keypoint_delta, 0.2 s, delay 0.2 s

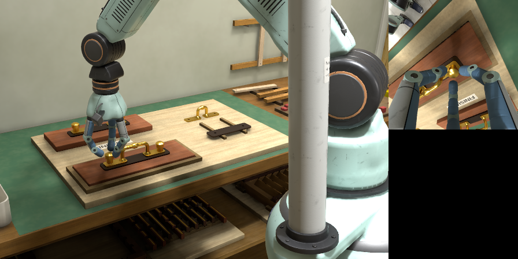R -195 494 1009, 0 100 0, -84 -1 54, 25, tips 0 -21 146, 18 10 146, -18 10 146. Base. Camera 575, 1 40 92, 100 -2 0

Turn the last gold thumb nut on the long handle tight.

R500500500501500538500501463t500501500i500499500m500500500
